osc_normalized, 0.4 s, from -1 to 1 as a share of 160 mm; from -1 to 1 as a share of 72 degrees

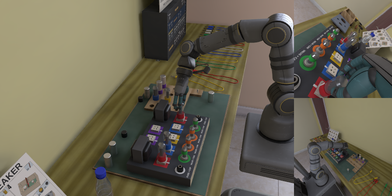R 425 88 123, 0 1 -100, 15 99 1, 21, tips 13 23 105, 18 57 105, 3 56 105. Base. Camera 194 988 781, 32 -77 -55, -94 -35 -5

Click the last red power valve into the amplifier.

[0.003, 0.001, 0.041, 0.000, 0.000, 0.000, 0.29, -0.002, -0.047, 0.004, 0.001, 0.036, 0.002, -0.001, 0.031, 0.004, 0.000, 0.000, 0.000]
